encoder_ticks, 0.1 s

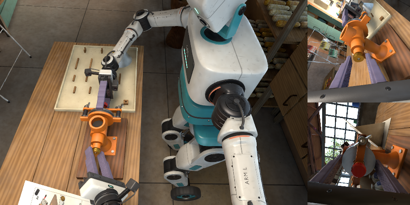R joints 63 31 -87 94 -5 26 -21, 444 134 159, 2 100 0, 0 0 -100, 88. L joints 86 90 -103 100 -17 54 33, 447 291 160, 35 -87 -35, -68 1 -73, 38. Torso joints 355. Base. Camera 305 577 835, -6 -59 -80, -100 2 6
2768,2399,1056,3120,1995,2341,1810,88,3032,3069,878,3190,1858,2664,2428,38,355,0,0,2048

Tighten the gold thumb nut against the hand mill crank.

2769,2399,1055,3119,1994,2342,1811,78,3056,3007,910,3123,1764,2775,2730,38,355,0,0,2048
